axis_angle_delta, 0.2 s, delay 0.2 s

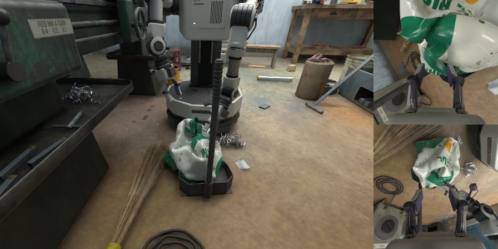R 530 -136 416, 3 31 -95, -87 48 13, 60. L 539 34 243, 48 -43 -77, -57 51 -64, 50. Camera 1303 -1 733, -85 -8 -52, -10 100 0

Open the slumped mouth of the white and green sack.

left position: 1.2 -1.3 -2.1
